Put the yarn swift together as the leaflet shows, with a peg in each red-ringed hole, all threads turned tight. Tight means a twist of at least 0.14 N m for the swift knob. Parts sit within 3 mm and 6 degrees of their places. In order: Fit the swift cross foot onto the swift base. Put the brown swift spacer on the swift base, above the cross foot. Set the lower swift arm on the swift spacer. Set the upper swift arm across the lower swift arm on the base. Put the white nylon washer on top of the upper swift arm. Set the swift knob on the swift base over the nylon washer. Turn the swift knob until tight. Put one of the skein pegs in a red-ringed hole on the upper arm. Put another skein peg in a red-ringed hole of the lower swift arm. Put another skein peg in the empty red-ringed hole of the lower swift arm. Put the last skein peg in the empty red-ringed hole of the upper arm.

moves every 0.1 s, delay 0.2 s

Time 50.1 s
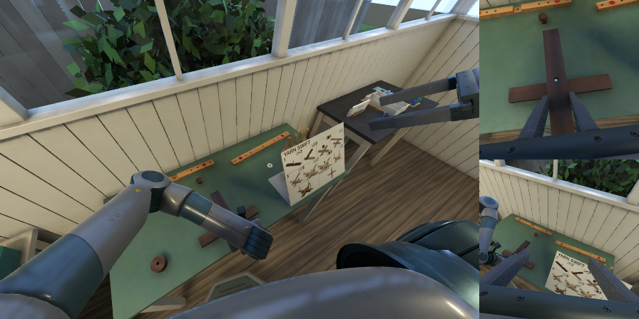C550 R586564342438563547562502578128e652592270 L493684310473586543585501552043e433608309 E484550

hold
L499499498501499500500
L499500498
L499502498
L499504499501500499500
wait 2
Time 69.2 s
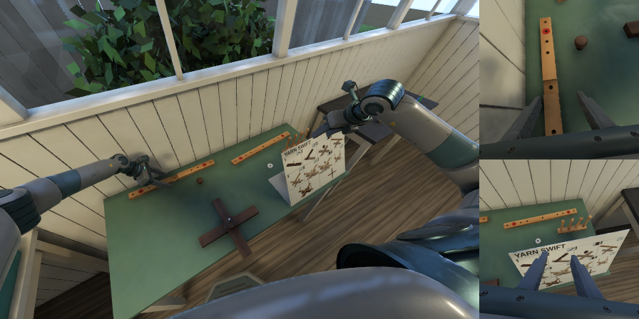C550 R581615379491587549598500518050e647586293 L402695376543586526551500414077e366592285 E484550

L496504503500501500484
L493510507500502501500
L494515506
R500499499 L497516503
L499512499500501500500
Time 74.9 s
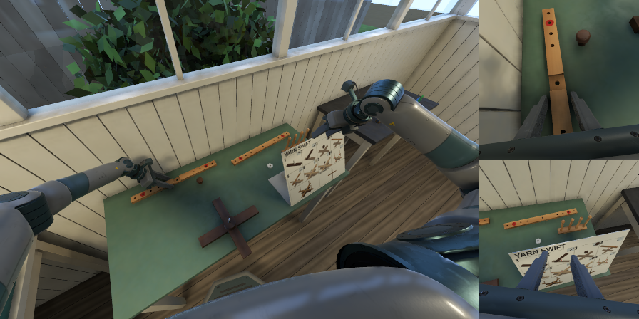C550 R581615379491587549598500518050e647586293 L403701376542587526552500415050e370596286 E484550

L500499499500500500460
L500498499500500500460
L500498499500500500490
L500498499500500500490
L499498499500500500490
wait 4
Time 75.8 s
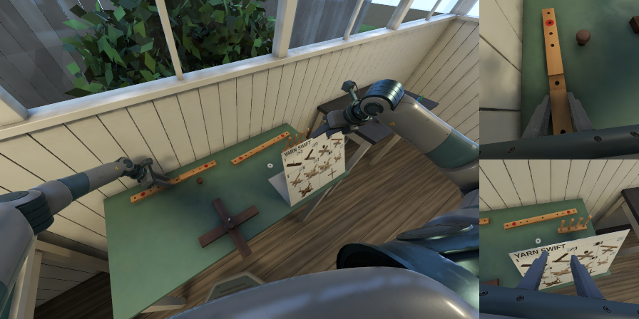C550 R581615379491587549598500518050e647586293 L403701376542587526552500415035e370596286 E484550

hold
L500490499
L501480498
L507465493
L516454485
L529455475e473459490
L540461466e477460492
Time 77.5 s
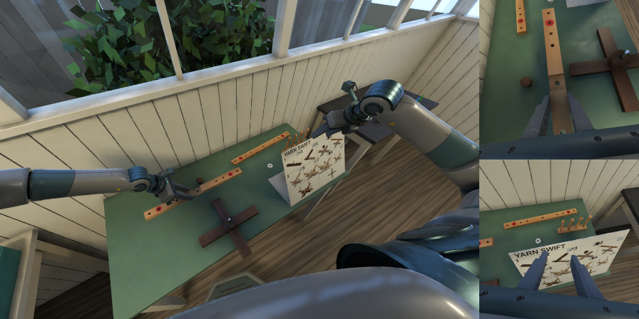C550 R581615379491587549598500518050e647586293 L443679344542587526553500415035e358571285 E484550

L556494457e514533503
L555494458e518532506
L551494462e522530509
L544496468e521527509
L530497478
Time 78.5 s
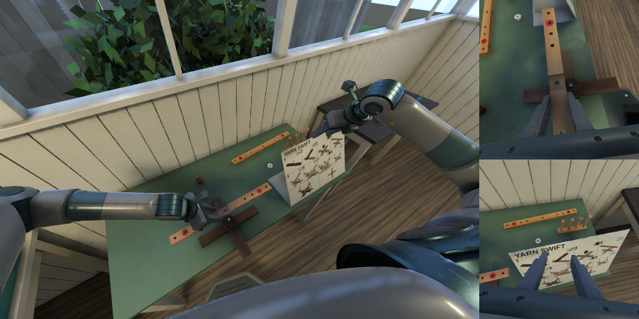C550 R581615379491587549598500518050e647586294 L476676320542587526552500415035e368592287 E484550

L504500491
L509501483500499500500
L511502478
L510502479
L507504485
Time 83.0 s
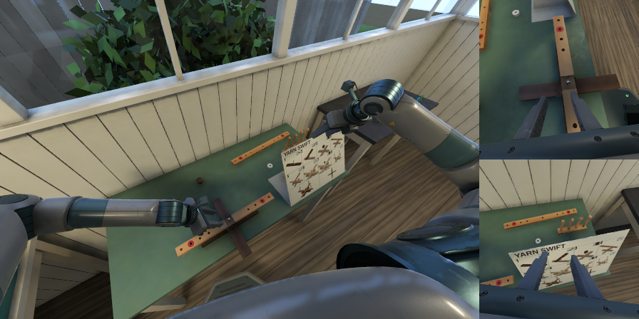C550 R581615379491587549598500518050e647586294 L474680320542587527553500415050e367594285 E484550

L447499548500499500500e490462505
L446501548e494465507
L446502547500498500500e498468509
L445503546e501472510
L444503546e503478510
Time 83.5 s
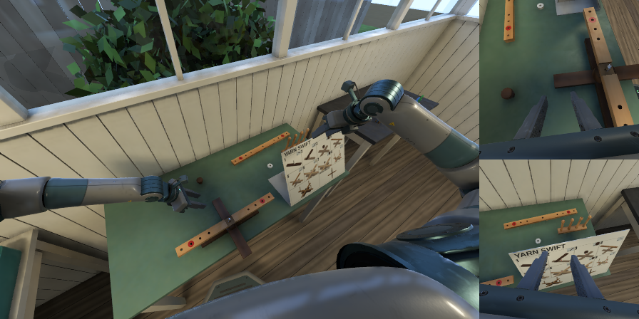C550 R581615379491587549598500518050e647586293 L453680340542587526554499416050e361578286 E484550

L444502545501499501500
L447501543
L453500538501499500500
L468499525
L483499512
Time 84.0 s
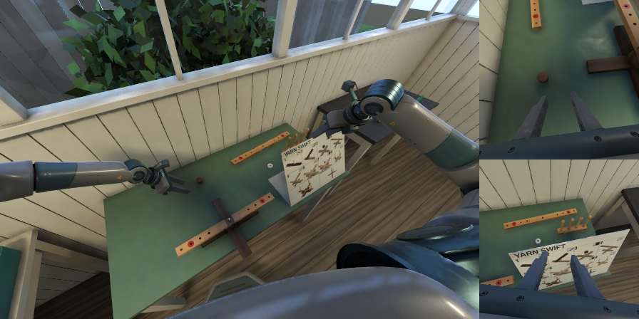C550 R581615379491587549598500518050e647586293 L429681361541587527556500417050e360572287 E484550

hold
L499499500
hold
hold
B500498500
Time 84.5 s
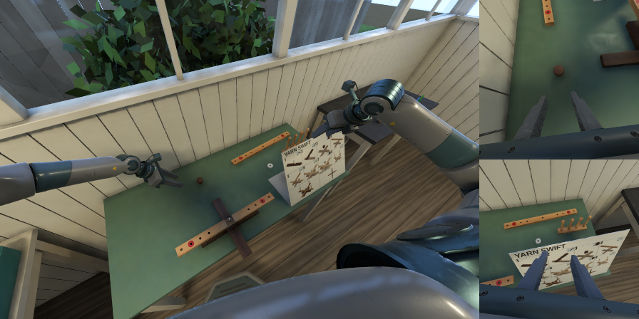C550 R581615379491587549598500518050e647586293 L423681366542586528556500417050e360574286 E484550

B501493500
B502486501
B503478501
B504471501
B506463501
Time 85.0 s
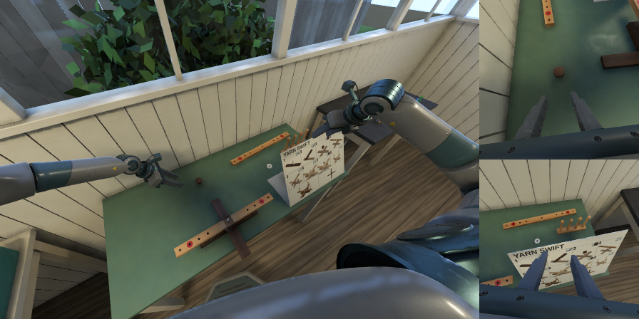C550 R581614379492587549598499518050e650586295 L424681366542586528556500417050e363574287 E484550

B506457501
B507451501
B508446501
B509441502
B509437502
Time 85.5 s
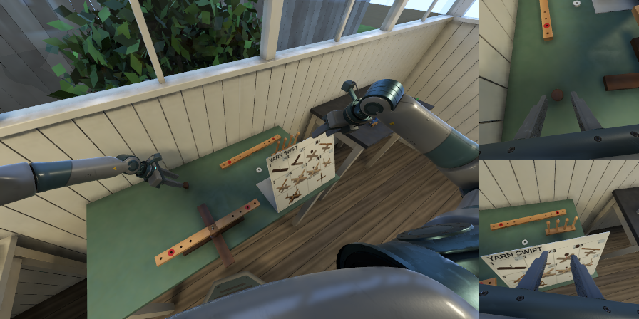C550 R581615379491587549598499518050e650586295 L423681366542586528556500417050e363574288 E484550

B509434502
B510431502
B510429502
B510428502
B510429502
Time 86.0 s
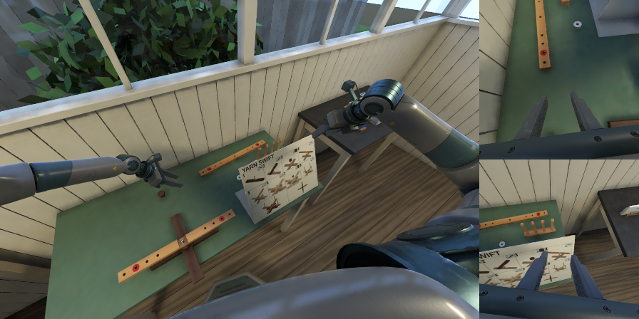C550 R581615379491587549598500518050e647586293 L423681366542586528556500417050e360574286 E484550

B510430502
B510431502
B510433502
B509437501
B508441501
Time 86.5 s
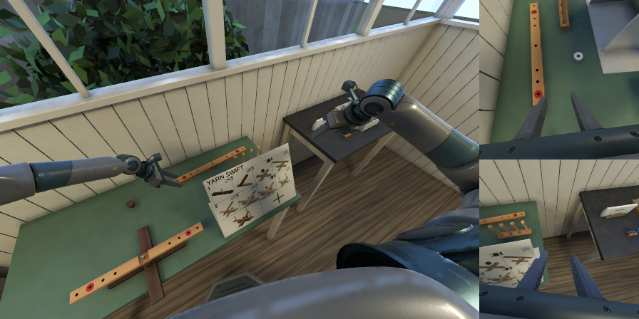C550 R581615379491587549598500518050e650586295 L423681366542587528556500417050e363573287 E484550

B508446501
B508451502
B506457501
B505464501
B504471501
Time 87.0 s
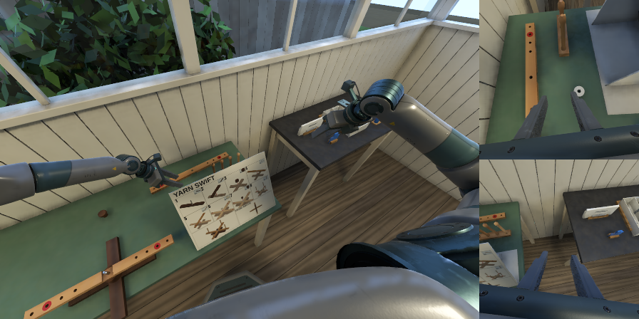C550 R580615379491587549598500518050e646586293 L423681365542587528556500417050e359573286 E484550

B503478501
B502486500
B501494500
hold
hold
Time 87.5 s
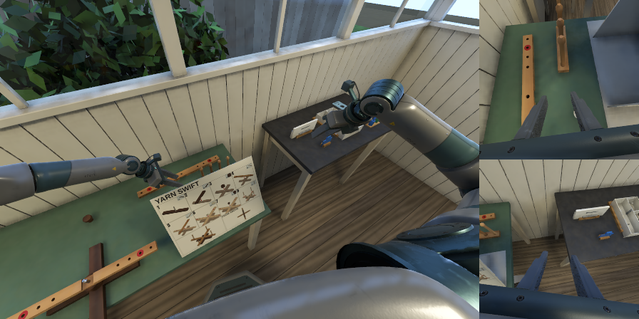C550 R580615378491587549598500518050e646586293 L422681365541587528556500417050e359573285 E484550

hold
hold
hold
hold
hold
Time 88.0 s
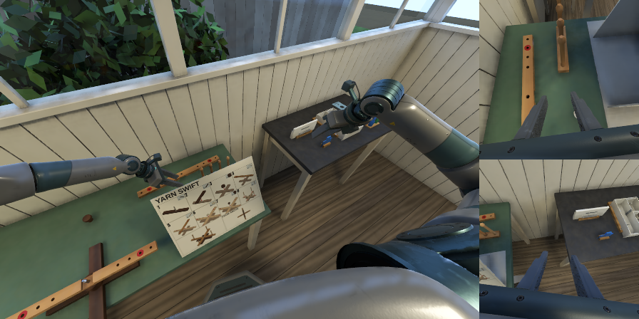C550 R581615379491587549598500518050e647586293 L423681366542586528556500417050e360573286 E484550

hold
L493506512
L486514526
L476521538
L470524541
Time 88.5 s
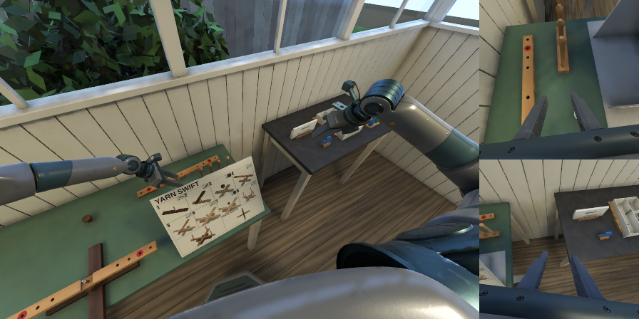C550 R581615379491587549598500518050e647586294 L422682368542586528556500417050e362576287 E484550

L469527536
L472528527
L481521516
L489512507501499501500
hold
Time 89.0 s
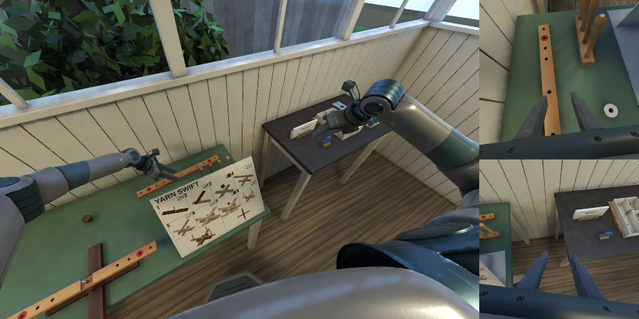C550 R581615379491587549598500518050e647586293 L412691381542586527556499417050e370589291 E484550

hold
hold
L499499499
L497502499
L493507500500501500500
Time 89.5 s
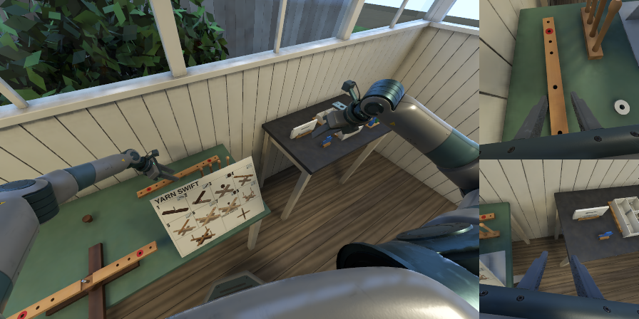C550 R581615379491587549598500518050e647586293 L410695384541587528556500417050e373592292 E484550

L491512500
L493515500
L497513500
hold
hold
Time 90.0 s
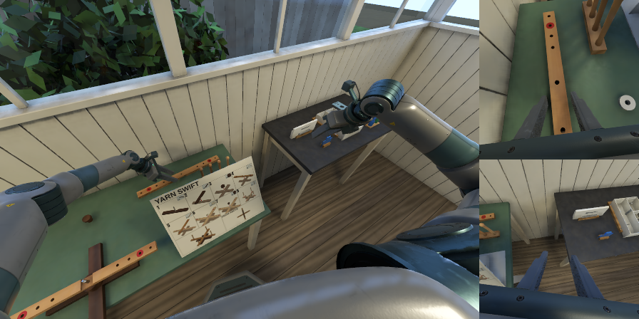C550 R581615379491587549598500518050e647586293 L407699384542587527555500417050e376595292 E484550

hold
L499499498501500500460
L499499498501500500460
L499499498500500500461
L499499499500500500500
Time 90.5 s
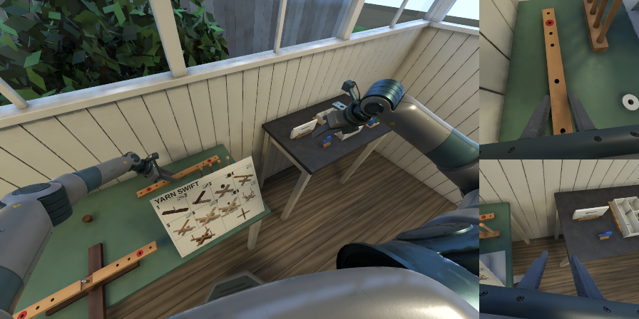C550 R581615379491587549598500518050e647586293 L407700384542587528555500417035e377597292 E484550

hold
hold
L500491499
L499481498500499500500
L498467492501494500500
L497459483501488500500
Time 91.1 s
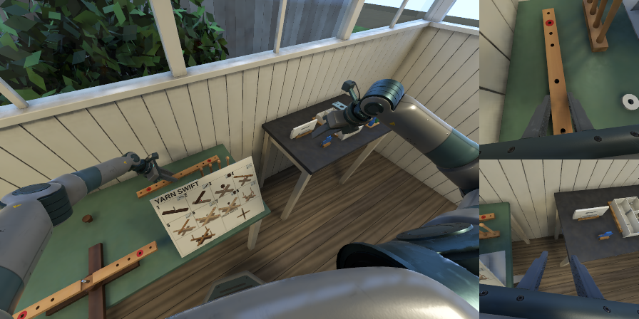C550 R581615379491587549598500518050e647586293 L407700384542587528555500417035e377597292 E484550

L496460470500483500500e454448478
L494466460500480499500e459444480
L495476460500483498500
L497485472500489498500
L500493485499495498500
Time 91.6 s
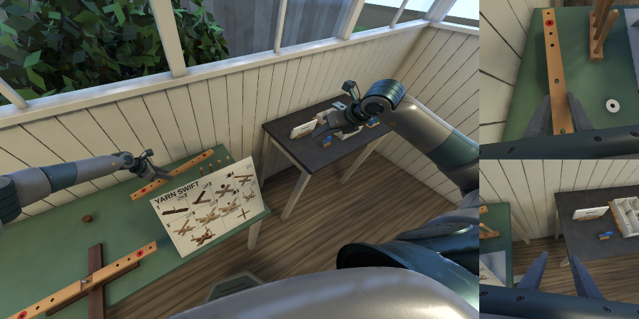C550 R581615379491587549598500518050e647586293 L406687377535587535569502428035e362579286 E484550

hold
hold
hold
hold
Le499509496
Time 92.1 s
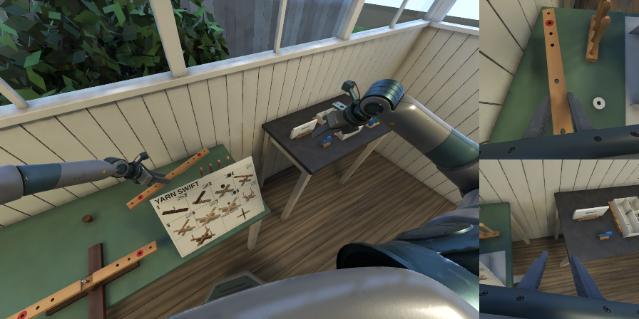C550 R581615379491587549598500518050e647586293 L405684370533587538576500435035e357572283 E484550

Le497518491
Le495527484
Le495530482
Le497531483
Le498531482
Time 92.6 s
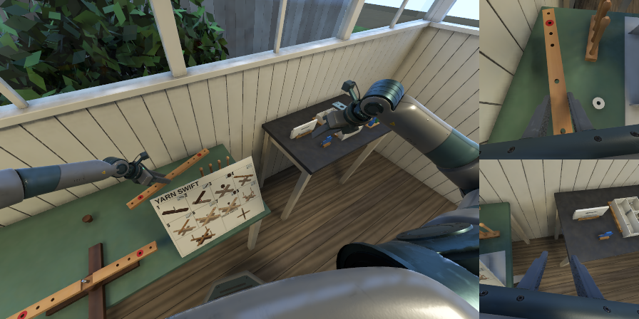C550 R581615379491587549598500518050e647586293 L405684371533587537576500435035e356575281 E484550

Le500531483
Le502532484
Le504532486
Le505532485
Le507532486
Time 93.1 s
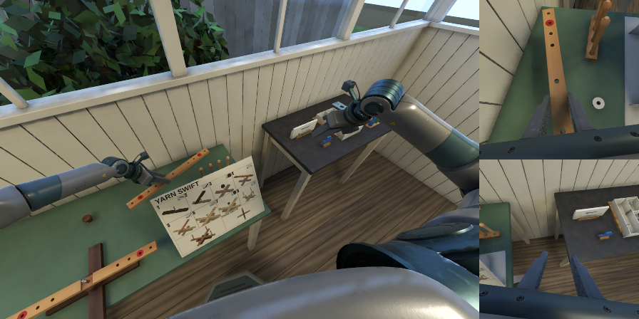C550 R581615379491587549598500518050e647586293 L405683371533587537576500434035e355587274 E484550

Le508532487
Le510532488
Le512532488
Le514532489
Le516532490
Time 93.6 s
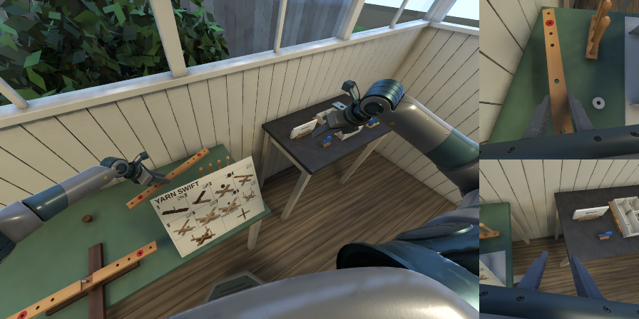C550 R581615379491587549598500518050e647586293 L405683371533587537576500435035e358602266 E484550

Le517532491
Le519532492
Le521532493
L499499499501500500500e523531494
L500499499e525530495
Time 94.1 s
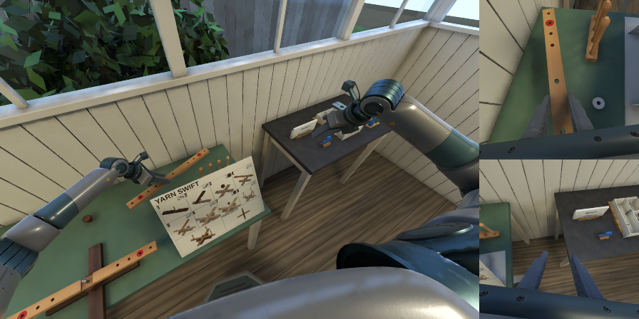C550 R581615379491587549598500518050e647586293 L405683371533587538576500434035e363613263 E484550

Le528530496
Le530529498
Le525523499
hold
hold
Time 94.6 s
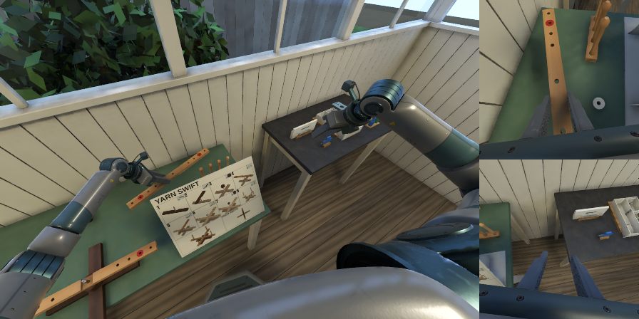C550 R581615379491587549598500518050e647586293 L405684371533586538575500434035e375627260 E484550

hold
hold
L495493478500492500500
L490487456500484500500e486511453
L485485437501478500500
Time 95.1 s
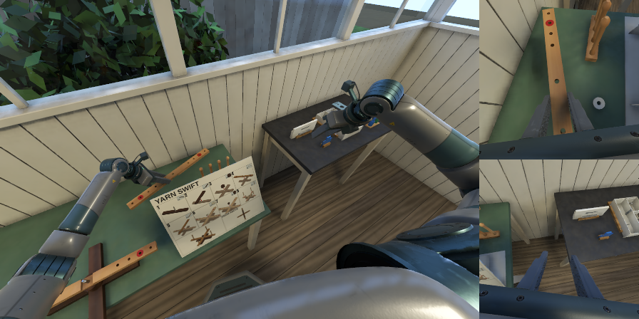C550 R581615379491587549598500518050e647586293 L405684371533587538576500435035e376629259 E484550

L485485430501477499500
L484487429500478499500
L483489429500478499500
L482491429500479499500
L482493429500479499500
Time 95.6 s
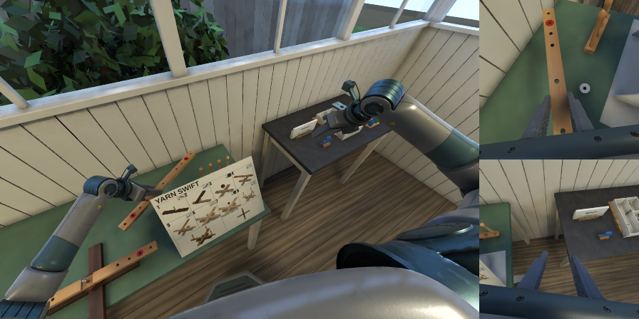C550 R581615379491587549598500518050e647586294 L399678346519586547592501460035e369633230 E484550

L482493428500480499500e497494429
L482494428500480499500e500491429
L481495427500480500500
L480496427500480500500
L480497428499480500500
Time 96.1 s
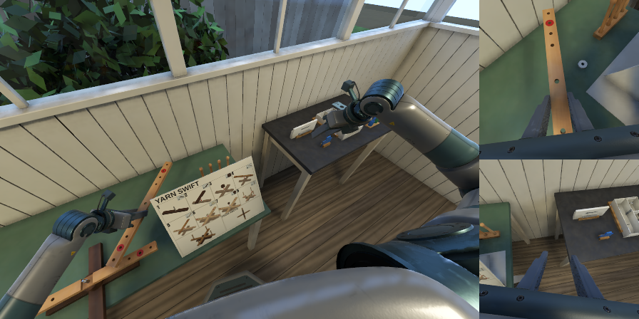C550 R581615379491587549598500518050e647586294 L393676320507586550599500486035e367631205 E484550

L479497428499480500500
L479498427499480500500
L478499426500479500500
L478500426500479500500
L478502428500478501500
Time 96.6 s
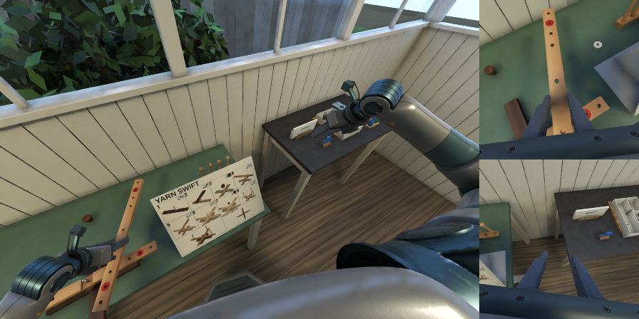C550 R581615379491587549598500518050e647586294 L384674289492586550598499518035e373621169 E484550

L480505436499478501500e546488446
L483507448499479501500e544495460
L489506466499485500500
hold
hold
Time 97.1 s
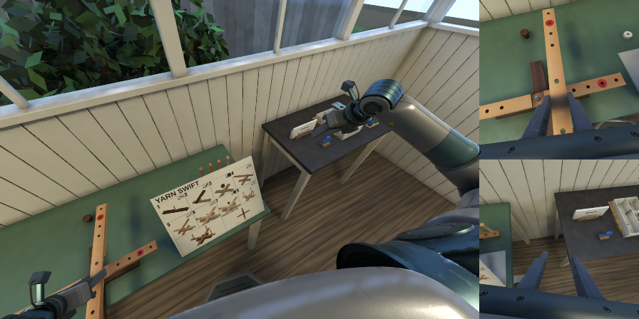C550 R581615380491587549598500518050e646587295 L376675264477586545589499546035e389616148 E484550

hold
hold
hold
hold
hold
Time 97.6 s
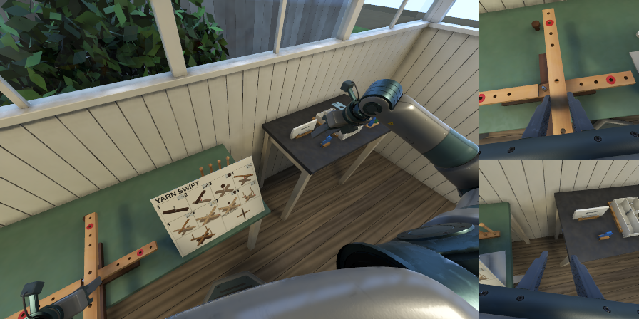C550 R581615380491587549598500518050e647587295 L375676261475587544587500550035e391617147 E484550

L500500499501500501500
hold
L501500499
hold
L500499499500500500500
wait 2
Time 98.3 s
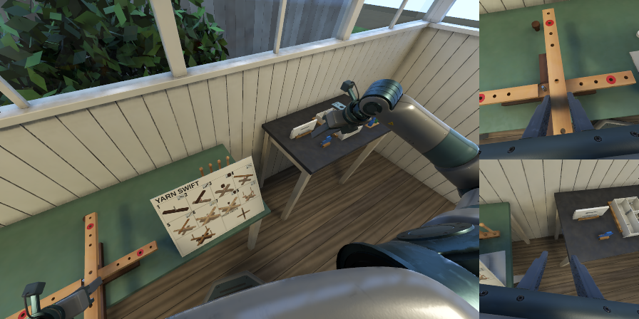C550 R581615380491587549598500518050e647586295 L375677261475586544587500550035e392617147 E484550

L490500494
L481500488e502491491
L476501485e509494489
L477501485e516500492
L484505489500499501500e520508495
